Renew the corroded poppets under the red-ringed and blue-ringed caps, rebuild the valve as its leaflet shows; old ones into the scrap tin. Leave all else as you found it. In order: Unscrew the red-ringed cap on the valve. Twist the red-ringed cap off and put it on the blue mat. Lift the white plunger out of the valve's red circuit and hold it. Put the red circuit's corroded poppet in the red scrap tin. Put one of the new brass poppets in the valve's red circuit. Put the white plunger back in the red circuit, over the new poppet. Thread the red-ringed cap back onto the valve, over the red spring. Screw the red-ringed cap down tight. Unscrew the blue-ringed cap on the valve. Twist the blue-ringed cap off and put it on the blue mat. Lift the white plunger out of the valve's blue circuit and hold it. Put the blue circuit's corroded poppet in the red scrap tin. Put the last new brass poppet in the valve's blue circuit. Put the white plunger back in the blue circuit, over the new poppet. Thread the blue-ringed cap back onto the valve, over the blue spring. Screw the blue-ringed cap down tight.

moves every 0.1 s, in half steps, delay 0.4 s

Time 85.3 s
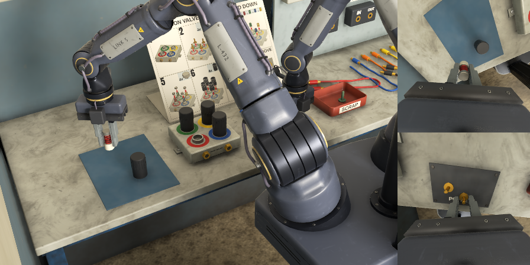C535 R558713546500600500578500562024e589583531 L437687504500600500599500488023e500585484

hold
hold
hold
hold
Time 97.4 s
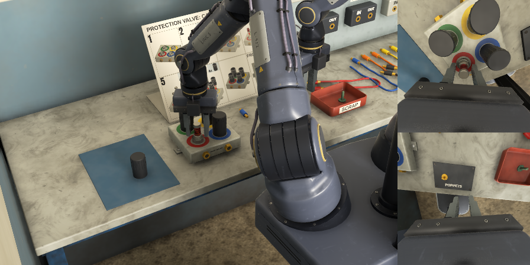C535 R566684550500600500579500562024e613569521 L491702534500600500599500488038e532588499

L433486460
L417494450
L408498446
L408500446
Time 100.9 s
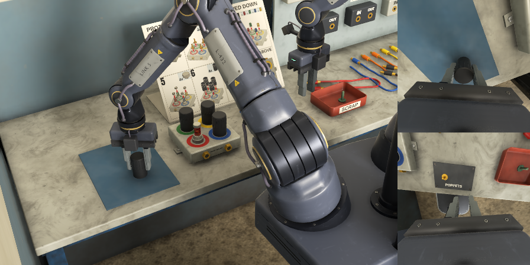C535 R566683550500600500579500562024e613569521 L452713512500600500599500488038e501595494

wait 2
L502474500500496502500
L502448500500492502500
L504416499500488500500
L509398503498482500500
L527396514498478500500
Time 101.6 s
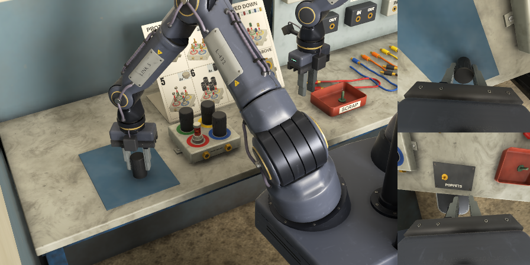C535 R566684550500600500579500562024e613569521 L452711512500600500599500490038e502594494

L547406525498476500500
L571436539500476498500
L591462550500476498500
L600484555500478500500
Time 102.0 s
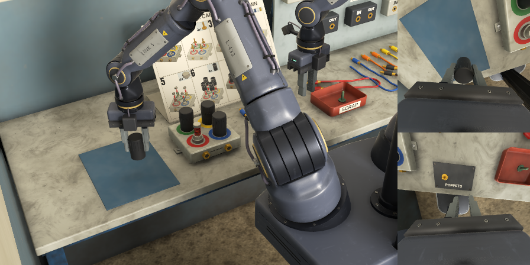C535 R566683550500600500579500562024e613569521 L455692513499600500600501502038e511584489

L602496557500480500500
L598500553500482500500
L589504549500484500500
L564512534500486500500
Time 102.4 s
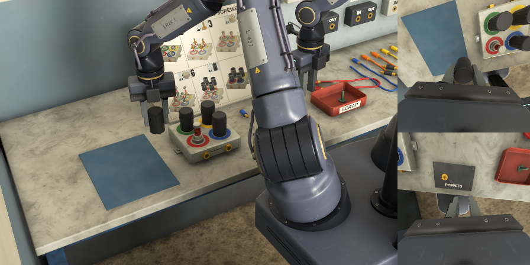C535 R566683550500600500579500562024e613569521 L469683521500600500599500517038e522580488

L537522518500490500500
L515518506502494498500
hold
L500498498500500500500
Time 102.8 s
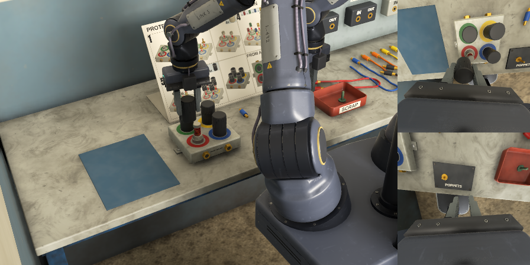C535 R567683550500600500579500562024e613569521 L489684533499600500595501530038e540581492

hold
hold
hold
L500518498
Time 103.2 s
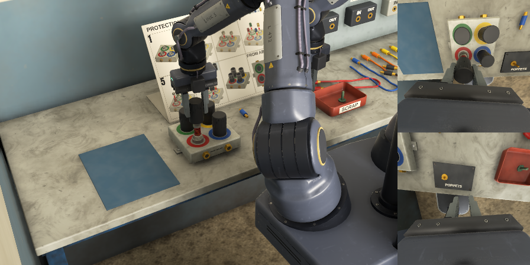C535 R566683550500600500579500562024e613569521 L491686534500600500594500533038e540582493

L500538498
L500552498
L502554498
L502546498
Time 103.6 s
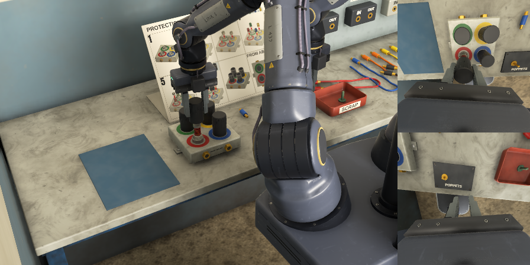C535 R566683550500600500579500562024e613569521 L491687534500600500595500533038e541582494

L502528498
L500520498
L500514498
L500508500
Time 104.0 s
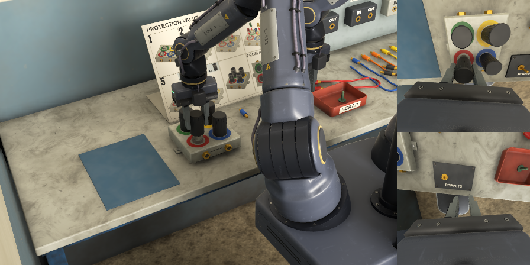C535 R566684550500600500579500562024e613569521 L491698534500600499595500533038e539586498

hold
L500500500
hold
L500500500500504500500
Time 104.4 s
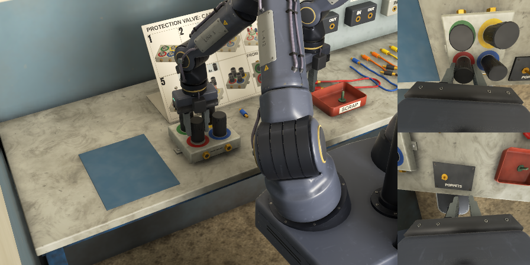C535 R566683550500600500579500562024e613569521 L491702534500600500595500533038e537589500

L500500500502528500500
L500500500502556500500
L500500500500586500500
L500500500502606500500
L500500500502614500500
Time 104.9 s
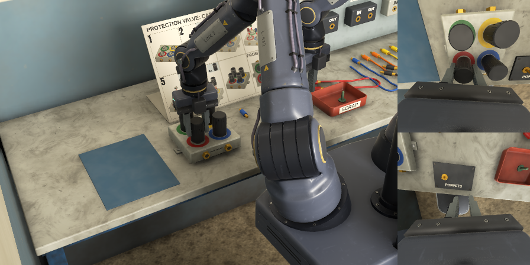C535 R567684550500600500579500562024e613569521 L491702534500600500597500525038e536589500

L500500500500618500500
L500500500502620500500
L500500500502618500500
L500500500500618500500
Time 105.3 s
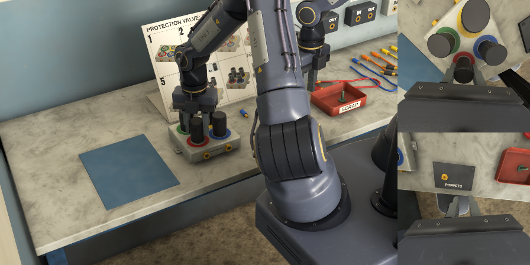C535 R566684550500600500579500562024e613569521 L491702534500600500591500458038e529585496

L500500500500618500500
L502500500500616500500
L502500500500616500500
L502500500500616500500
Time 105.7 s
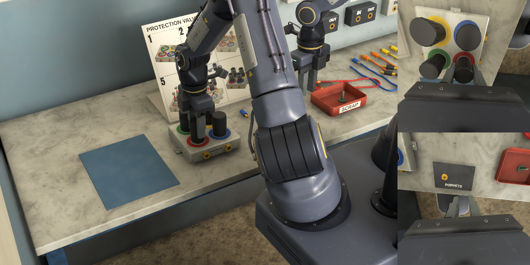C535 R566684550500600500579500562024e613569521 L491702534499600500537500407038e522584493

L502500500500616500500
L500500500500618500500
L500500500500618500500
L500500500500618500500
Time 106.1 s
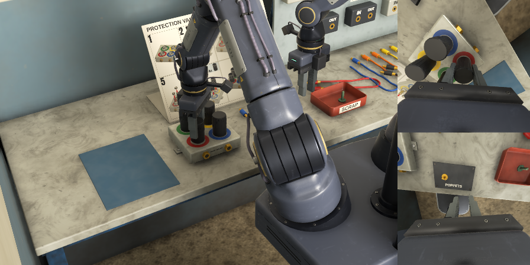C535 R566683550500600500579500562024e613569521 L491702534499600500446500416038e510583487

L500500500500616500500
L500500500500618500500
L500500500500616500500
L500500500500618500500
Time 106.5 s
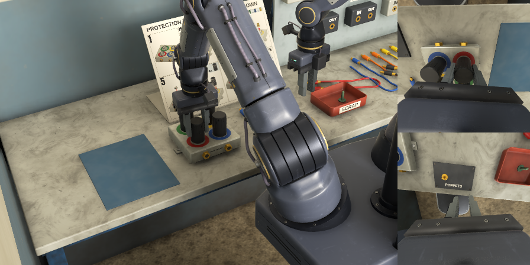C535 R566683550500600500579500562024e613569521 L491702534500600500401500484038e502584483

L500500500500616500500
L500500500500618500500
L500500500500616500500
L500500500500618500500
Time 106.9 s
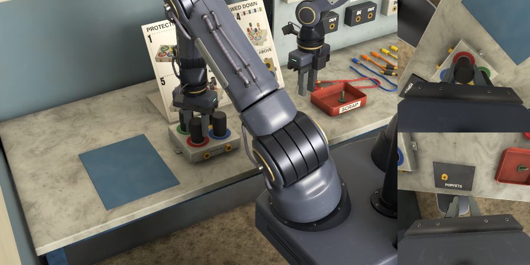C535 R566683550500600500579500562024e613569521 L491702534500600500422500563038e494587480

L500500500500616500500
L500500500500616500500
L500500500500618500500
L500500500500618500500
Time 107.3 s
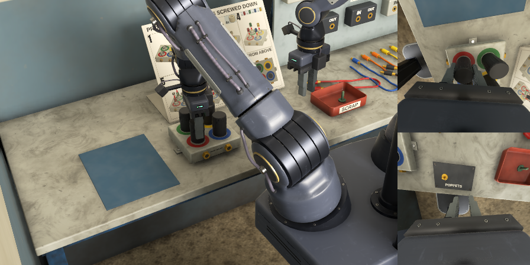C535 R566683550500600500579500562024e613569521 L491702534500600500486500599038e489589477

L500500500500614500500
L500500500500600500500
L500500500500578500500
L500500500502544500500
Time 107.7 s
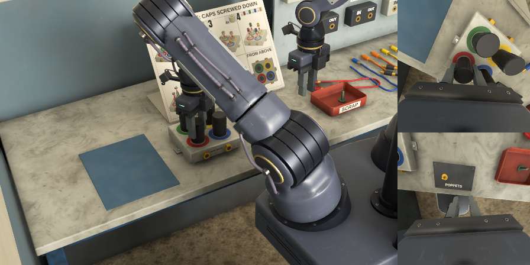C535 R566683550500600500579500562024e613569521 L491702534500600500564500577038e482593474

hold
L500500500500502500500
hold
hold
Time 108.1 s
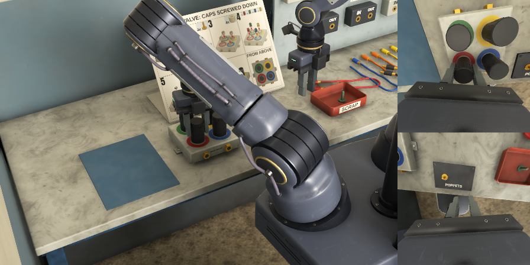C535 R566683550500600500579500562024e613569521 L491702534500600500597500522038e478597473

L500500500500500500512
hold
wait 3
L502500498500498500500
L502500498500494500500
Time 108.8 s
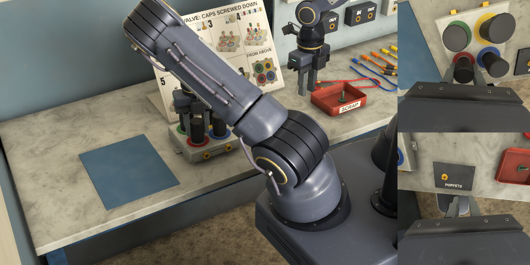C535 R566683550500600500579500562024e613569521 L491702534500600500598500519038e478597472

L502498498500472500500
L502498498500442500500
L502498498500414500500
L502498500500394502500
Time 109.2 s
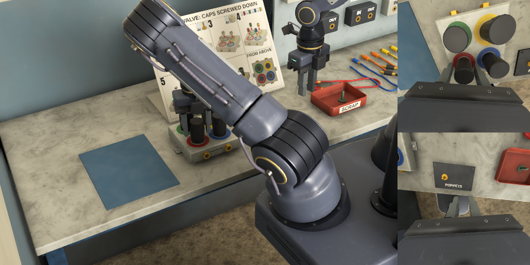C535 R566683550500600500579500562024e613569521 L491702534500600500598500520050e478597472

L502498500500386502500
L502498500500386500500
L502498498500384500500
L500498498500382500500
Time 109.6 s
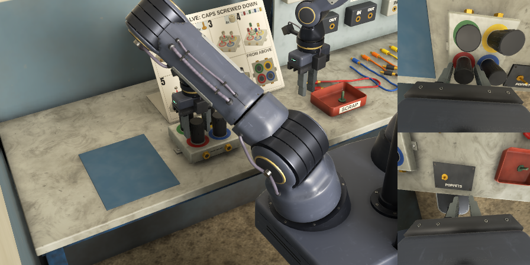C535 R566683550500600500579500562024e613569521 L491703534500600500578500563050e481594474

L502498498500382500500
L502498498500384500500
L502498500500382500500
L502498500500382500500
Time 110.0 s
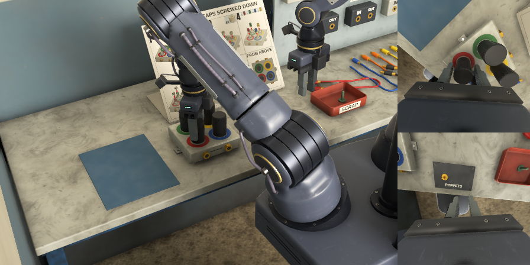C535 R566683550500600500579500562024e613569521 L491702534500600500505500600050e487590477

L502498500500384500500
L502498498500384500500
L500498498500384500500
L502498498500384500500
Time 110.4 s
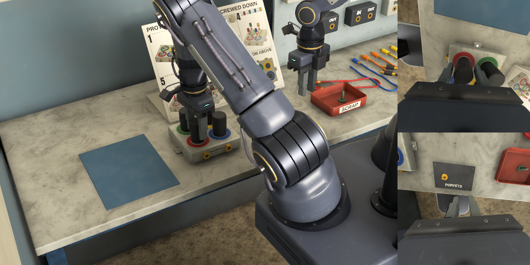C535 R566683550500600500579500562024e613569521 L491702534500600500437500577050e492587479

L502498498500384500500
L502500498500386500500
L500500498500384500500
L500498500500382500500
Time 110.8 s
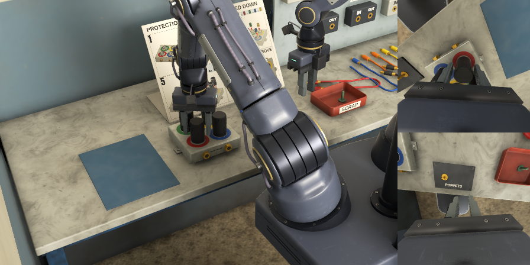C535 R566683550500600500579500562024e613569521 L491702534500600501400500493050e501584483

L502498500500386500500
L502498498500386500500
L502498498500382500500
L502498498500384500500
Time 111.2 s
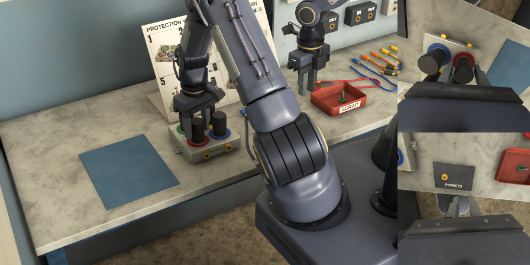C535 R566683550500600500579500562024e613569521 L491702534500600501431500427050e508583486

L500498498500384500500e549508527
L500500498500382500500
L500498500500386500500
L502498500500384500500
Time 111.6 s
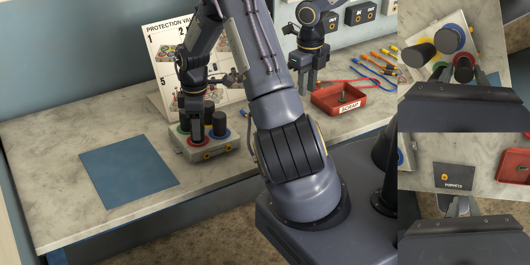C535 R566683550500600500579500562024e613569521 L491702534500600500518500402050e519583492

L502498498500384500500
L502500498500388500500
L500500498500402500500
L500500498500424502460
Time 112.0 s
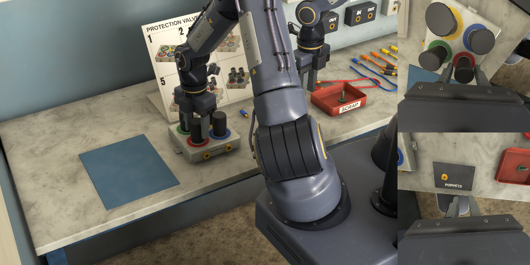C535 R566684550500600500579500562024e613569521 L491702534500600500586500448050e529585497

L500498498500458502460
L502498498500484500460
hold
hold
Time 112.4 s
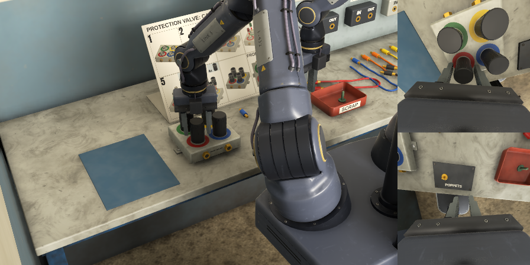C535 R566684550500600500579500562024e613569521 L491702534500600500598500521050e537589501

L500500498500502500461
L500500498500506500500
L500500498500528500500
L500500498500556500500
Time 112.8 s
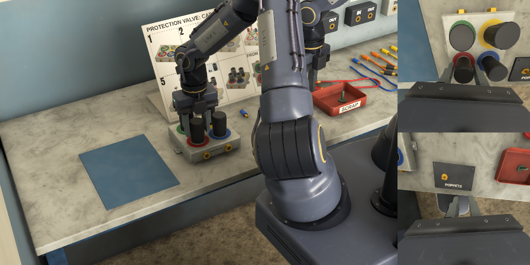C535 R566683550500600500579500562024e613569521 L491702534500600500594500533039e537589501

L500500498500586500500
L500500498500606500500
L500500498500616500500
L500500498500616500500
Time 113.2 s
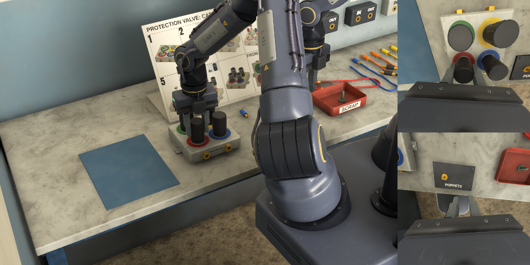C535 R567683550500600500579500562024e613569521 L491702534500600500598500520038e535588500

L500500498500616500500
L500500498500616500500
L500500498500618500500
L500500500500618500500
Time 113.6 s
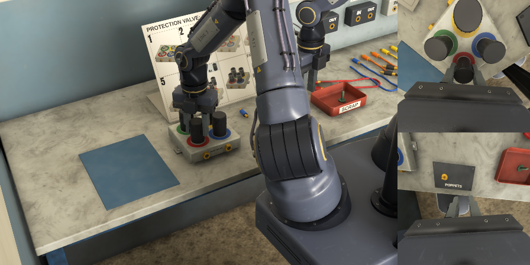C535 R567684550500600500579500562024e613569521 L491702534500600500585500447038e526585495

L500500500500618500500
L500500500500616500500
L500500500500614500500
L500500500500616500500
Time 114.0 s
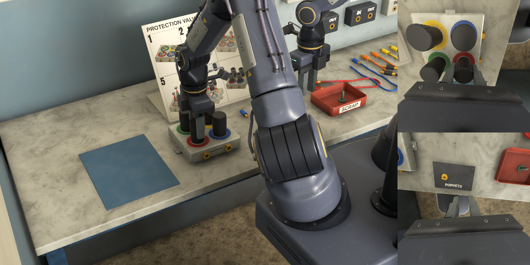C535 R567683550500600500579500562024e613569521 L491702534500600500517500401038e517583491

L500500500500616500500
L500502500500618500500
L500502500500618500500
L500502500500616500500
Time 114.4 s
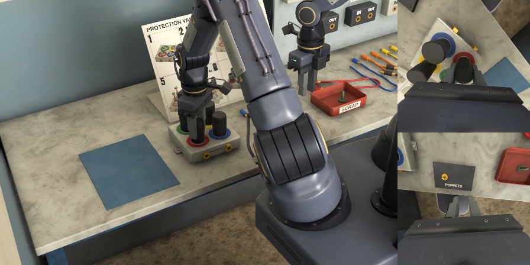C535 R566683550500600500579500562024e613569521 L491702534500600500438500422038e508583487

L500502500500616500500
L500502500500614500500
L500502500500614500500
L502502500500618500500
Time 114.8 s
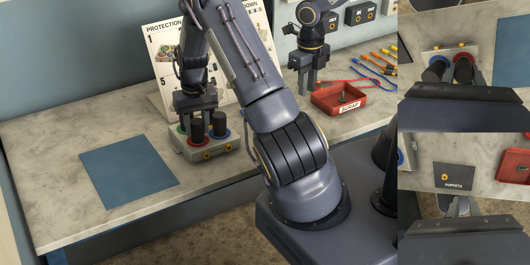C535 R566683550500600500579500562024e613569521 L491702534500600500400500496038e500585483

L502502500500618500500
L502502500500616500500
L502502500500616500500
L502502500500618500500
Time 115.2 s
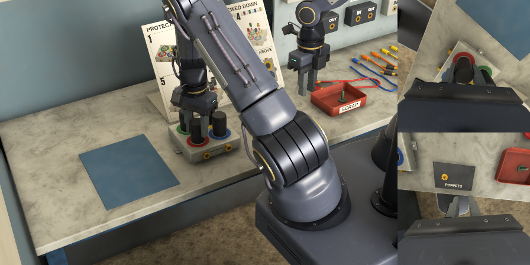C535 R566683550500600500579500562024e613569521 L491702534500600500422500563038e494587480

L502502500500616500500
L502502500500616500500
L502502500500618500500
L502502500500614500500
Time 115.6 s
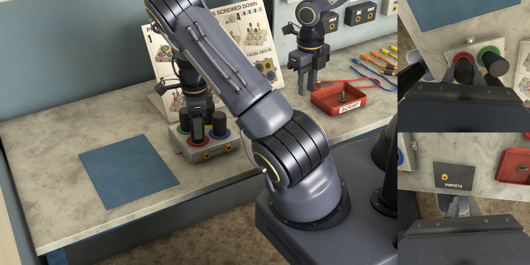C535 R566683550500600500579500562024e613569521 L491702534500600500507500600038e485591476

L502502498500596500500
L500502498500576500500
L500502498500542500500
hold
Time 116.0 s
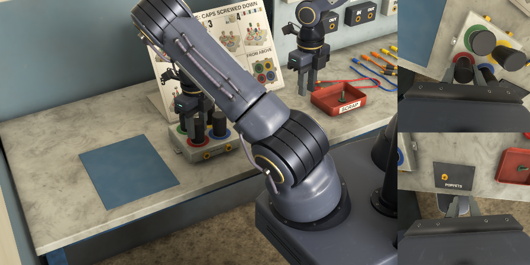C535 R566683550500600500579500562024e613569521 L491702534500600500573500568038e481594474

L500502498500502500500
hold
hold
L502498498500500500500
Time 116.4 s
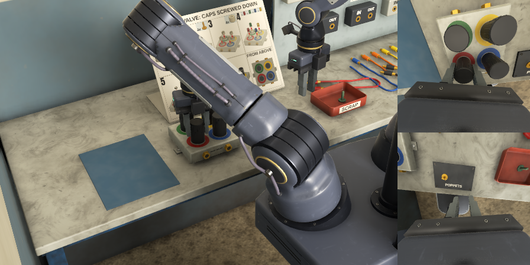C535 R566683550500600500579500562024e613569521 L491702534500600500598500520038e478597472

hold
hold
hold
L500498498500498500512
hold
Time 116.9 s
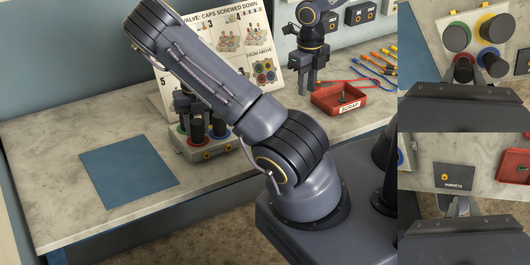C535 R566683550500600500579500562024e613569521 L491702534500600500598500519038e477597472

L500498498500500500500
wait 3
L504500499500498500500
L502500500500476500500
L502502500500448500500
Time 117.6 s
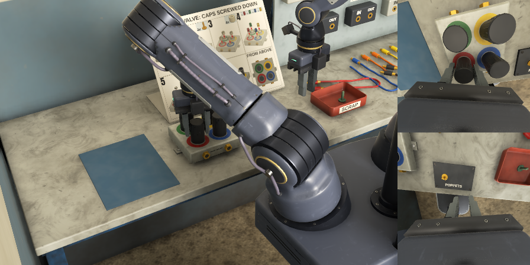C535 R566683550500600500579500562024e613569521 L491702534500600500598500519050e477597472

L502500498500418502500
L502500500500396502500
L502498498500384500500
L502498498500384500500
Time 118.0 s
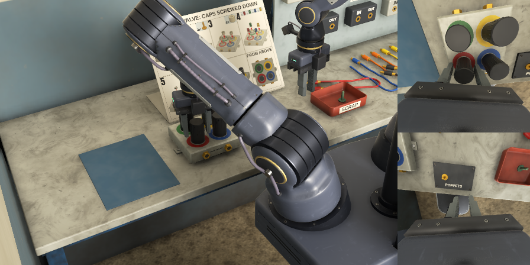C535 R566683550500600500579500562024e613569521 L491703534500600500595500530050e478597473

L502498498500384500500
L502498500500386500500
L502498500500384500500
L502498500500382500500
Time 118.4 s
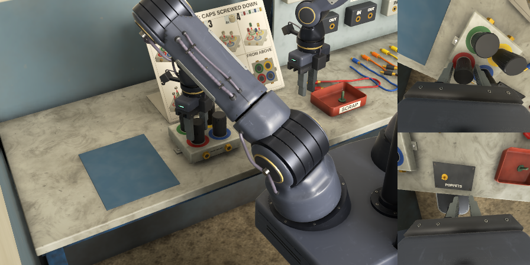C535 R566683550500600500579500562024e613569521 L491703534500600500540500592050e484592476

L502498498500384500500
L500498498500382500500
L500498500500384500500
L502498500500382500500
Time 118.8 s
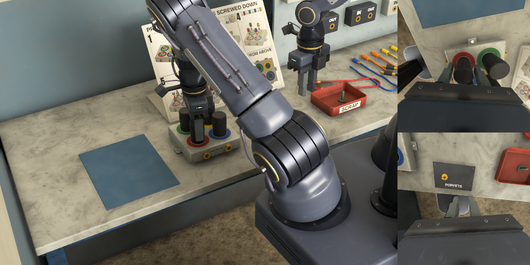C535 R566683550500600500579500562024e613569521 L491703534500600500459500591050e490589479

L502498498500384500500
L502498498500384500500
L502498498500382500500
L502498498500384500500
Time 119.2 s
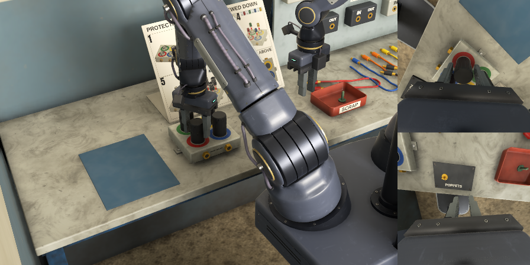C535 R566683550500600500579500562024e613569521 L491703534500600500408500539050e495586481

L502498498500386500500
L500500498500384500500
L500500500500384500500
L500498500500382500500
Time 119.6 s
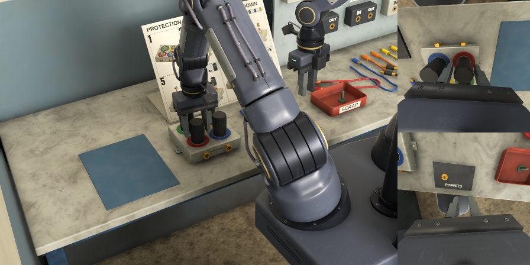C535 R566683550500600500579500562024e613569521 L491703534500600501415500448050e505583485

L502498498500386500500
L502498498500382500500
L502498498500382500500
L502498500500384500500
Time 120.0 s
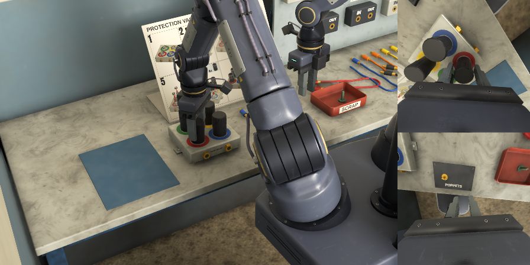C535 R566683550500600500579500562024e613569521 L491703534500600500472500404050e512583489

L502498498500382500500
L500500498500384500500
L500500498500384500500
L500498500500386500500
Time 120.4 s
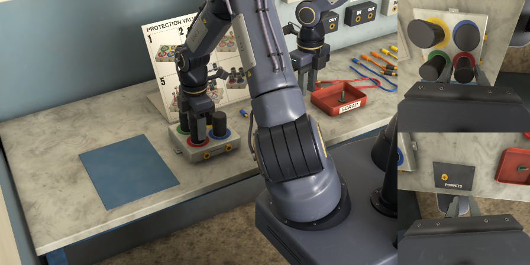C535 R566683550500600500579500562024e613569521 L491702534500600500562500422050e523584494

L502498500500398500500
L502500498500418500460
L500500498500452502460
L500498498500482502460
